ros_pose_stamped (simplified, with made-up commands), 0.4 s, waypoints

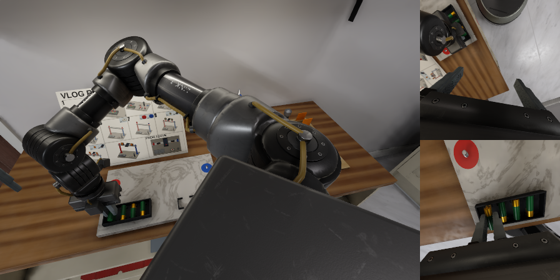R 474 -154 53, 0 0 -100, -76 -65 0, 13. L 528 -7 285, 0 0 -100, 0 100 0, 110. Base. Head -62 45. Camera 88 -72 617, 33 -62 -71, -88 -47 0
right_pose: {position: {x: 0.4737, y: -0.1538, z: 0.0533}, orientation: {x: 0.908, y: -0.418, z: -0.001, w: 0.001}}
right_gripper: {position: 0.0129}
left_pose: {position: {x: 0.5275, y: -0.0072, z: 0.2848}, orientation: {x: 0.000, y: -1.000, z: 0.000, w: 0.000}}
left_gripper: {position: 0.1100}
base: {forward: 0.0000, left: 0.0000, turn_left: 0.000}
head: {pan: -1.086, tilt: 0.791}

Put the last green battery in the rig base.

right_pose: {position: {x: 0.4728, y: -0.1529, z: 0.0460}, orientation: {x: 0.908, y: -0.418, z: -0.001, w: 0.000}}
right_gripper: {position: 0.0000}
left_pose: {position: {x: 0.5275, y: -0.0073, z: 0.2848}, orientation: {x: 0.000, y: -1.000, z: 0.000, w: 0.000}}
head: {pan: -1.085, tilt: 0.791}
